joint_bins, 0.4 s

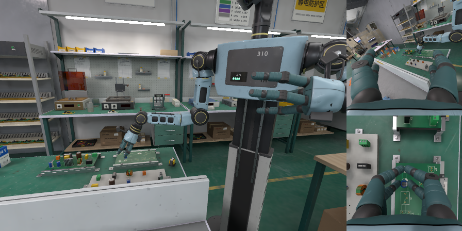R joints -3 -4 47 98 5 -64 80, 369 -531 77, 38 -31 -87, -62 -78 0, 0, tips 19 -6 130, 19 7 130, -19 13 131, -19 -15 131. L joints 8 49 -8 120 128 -61 0, 404 100 453, 6 -100 -7, -90 -2 -43, 112, tips 19 66 131, 19 -66 131, -19 -66 131, -19 66 131. Torso joints 867. Base. Camera 826 175 500, -76 -60 -25, -62 78 2

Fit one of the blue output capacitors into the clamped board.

129 128 129 125 128 130 129 0 128 128 128 128 128 128 128 128 128 128 128 128 128 128 128 128 128 128 128 255 128 128 128 128 128 128 128 128 128 128 128 128 128 128 128 128
